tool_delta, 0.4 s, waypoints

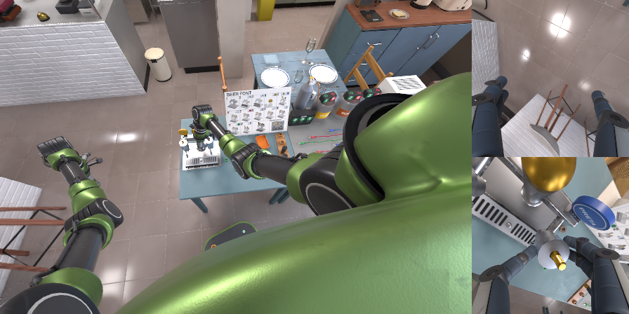R -152 852 531, 16 96 23, 56 -28 78, 40, tips 0 -29 145, 12 28 146, -12 28 147. L -686 772 322, -35 88 33, 37 45 -82, 126, tips 0 75 145, 12 -74 147, -12 -74 147. Base. Head -27 63. Camera 1816, 0 89 45, 100 0 0

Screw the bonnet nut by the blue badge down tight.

R501501500500469609485t500515496i500487497m500488496 L500500499500500500500 B500500500 E499500
